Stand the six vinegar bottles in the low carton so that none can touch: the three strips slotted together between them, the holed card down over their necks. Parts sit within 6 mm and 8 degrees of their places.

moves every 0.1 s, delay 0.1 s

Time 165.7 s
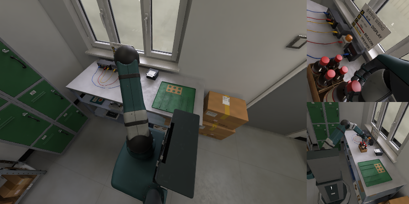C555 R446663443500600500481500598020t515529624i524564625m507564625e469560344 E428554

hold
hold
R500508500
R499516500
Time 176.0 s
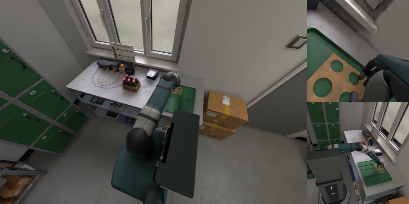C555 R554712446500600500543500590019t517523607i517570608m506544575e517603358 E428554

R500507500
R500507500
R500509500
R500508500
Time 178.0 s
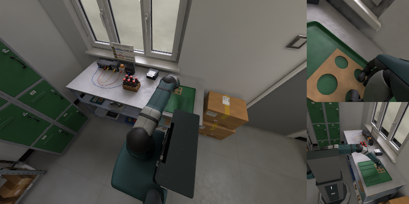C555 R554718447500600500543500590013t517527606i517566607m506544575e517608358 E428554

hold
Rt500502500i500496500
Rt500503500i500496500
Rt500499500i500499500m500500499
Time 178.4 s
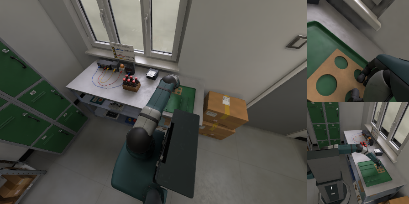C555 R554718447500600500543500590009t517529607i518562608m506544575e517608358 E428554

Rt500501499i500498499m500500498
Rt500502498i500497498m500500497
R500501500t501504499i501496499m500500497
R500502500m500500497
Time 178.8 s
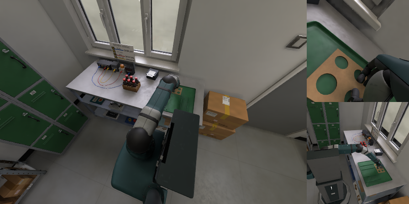C555 R554718447500600500543500590008t518529606i518562608m506544572e517608358 E428554

Rt500503499m500500497
R500502500m500500497
Rm500500497
hold
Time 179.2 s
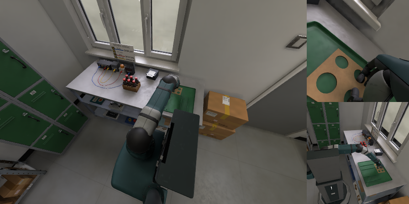C555 R554717447500600500543500590008t518530607i518562608m507544568e517608358 E428554

R500501499m500500497
hold
R500502500
hold
hold
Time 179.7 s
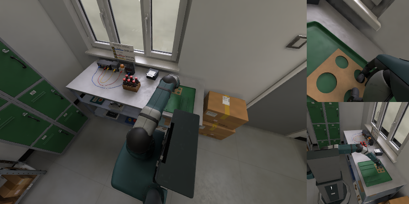C555 R554717447500600500543500590008t518530607i518562608m507544565e517608358 E428554

R500497500
R500493500
R500489500
R500488500
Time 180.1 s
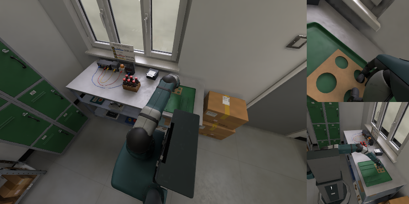C555 R554716446500600500543500590008t518530607i518562608m507544565e517606358 E428554

R500489500
R500489500
R500488500
R500489500
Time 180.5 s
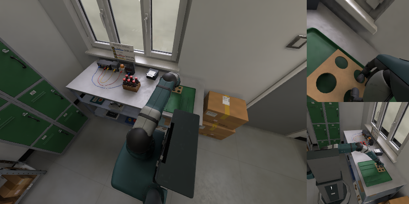C555 R554711446500600500543500590008t518530607i518562608m507544565e516602357 E428554

R500488500
R499489499
R494490493500499500500
R488492487
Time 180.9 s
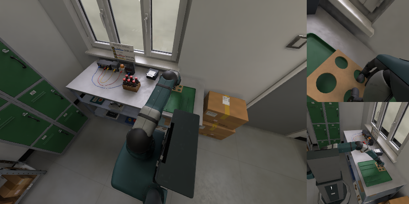C555 R554706446500600500543500590008t518530607i518562608m507544565e516596356 E428554

R484496482500499500500
R482499479500498500500
R481500479
R481499479
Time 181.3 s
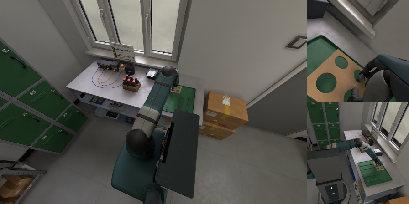C555 R548705439500600500541500591008t518530607i518562608m507544565e514589355 E428554

R481499479499498500500
R481499479
R481500479500498500500
R481500479
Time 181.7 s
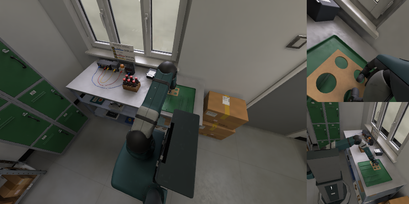C555 R539704429500600500539500592008t518530607i518562608m507544565e511580353 E428554

R482502481
R485505484499499501500
R491509490499499500500i500495497m500501499
R497512497
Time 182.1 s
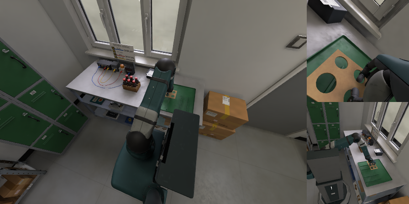C555 R533705422500600500537500593008t518530607i518562608m507544565e509577352 E428554

R499514499
R499513500
R500512500
R500511500
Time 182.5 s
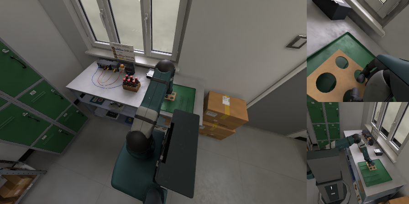C555 R532711421500600500537500593008t518530607i518562608m507545564e509581353 E428554

R500507500
hold
hold
Rt499501500i500497499
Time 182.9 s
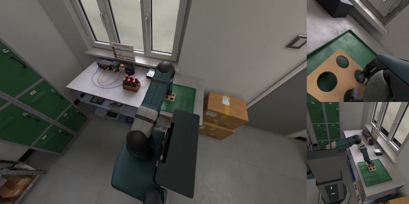C555 R532713421500600500537500593008t518530607i518562608m507545564e510583355 E428554

Rt501500500i500499500
Rt500498500i500502500
Rt500495501i500505500
Rt499493501i499508500m500499503
Rt499496500m500499505
Rm500500506
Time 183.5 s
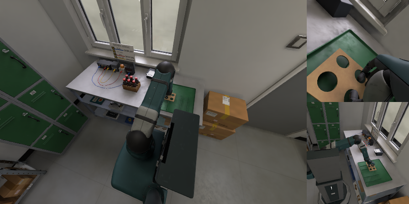C555 R532714421500600500537500593017t518524608i517568608m507544566e510583354 E428554

Rm500500506
R500495500t500500499i500500499m500500505
R500487500
R500479500
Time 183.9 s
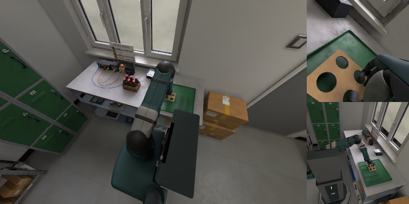C555 R532712421500600500537500593018t517524607i517570608m507544573e510583354 E428554

R500474500
R500470500
R499470499
R500472500
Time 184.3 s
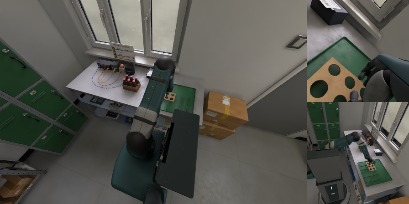C555 R532701421500600500537500593018t517524606i517570607m506544574e508575351 E428554

R500477500
R500485500
R500493500
hold
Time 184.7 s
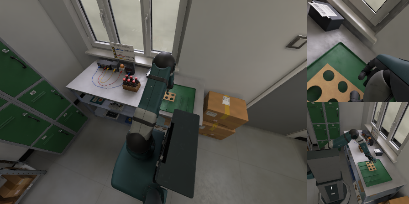C555 R532693421500600500537500593018t517524606i517570607m506544574e506567347 E428554

hold
hold
R499505500t499494500i499505500
R499511500
R499514499t499496500
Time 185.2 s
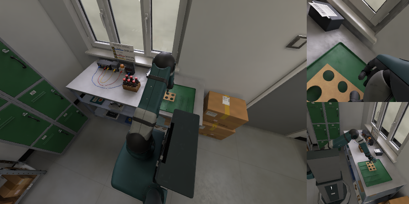C555 R532694421500600500537500593022t517521606i517573607m506544574e507569347 E428554

R500512499
R500506500
R500502500
hold
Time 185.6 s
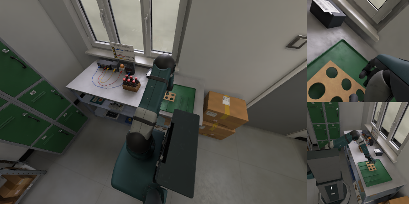C555 R532698421500600500537500593026t516519606i516575607m506544574e507571349 E428554

hold
R500508500t500501500i500499500
R500516500t500503499i500497499m500500498
R500522500t500501500i500499500m500500501
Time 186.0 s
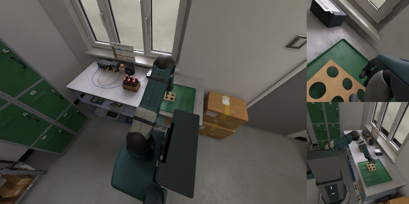C555 R532700421500600500537500593025t516519606i516574607m506544574e508572349 E428554

R500523499t500502500i500498500m500500499
R500521499t500499500i500500501m500500501
R501518500t500501500i500497500m500500499
R500514500t501502500i500498500m500500501
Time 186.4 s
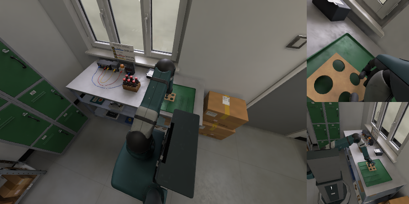C555 R532709421500600500537500593023t516520606i517573608m507544573e509579353 E428554

R500510500t500501500
R500505500t501502500
Ri500498500
Rt500500501i500500501
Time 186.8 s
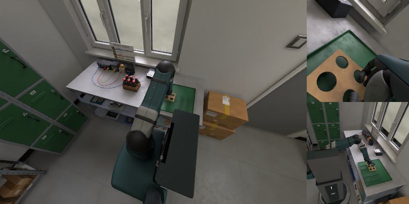C555 R532713421500600500537500593020t517522606i517571607m506544574e510582354 E428554

Rt500501500i500501500
Ri500501500
R500501500
hold
Rt500499500
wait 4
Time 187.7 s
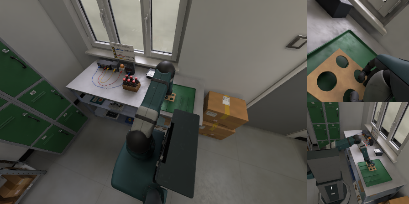C555 R532713421500600500537500593019t517523606i517571608m506544574e510583354 E428554

Rt501505500i501495500
hold
Ri500495500
Ri500495500
Rt500501500i500495500
